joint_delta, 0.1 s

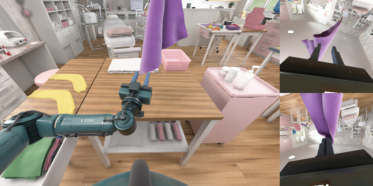R joints 125 10 -77 66 50 -91 48, 607 -78 1383, 92 -21 -34, 15 97 -18, 3. L joints 61 25 -86 119 -40 -76 90, 509 -9 1041, 94 -25 23, 26 96 -2, 36. Torso joints 342. Base. Head 0 40. Camera 114 0 1280, 77 0 -64, 0 -100 0

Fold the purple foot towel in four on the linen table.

R500500500500500500501498 B500500500
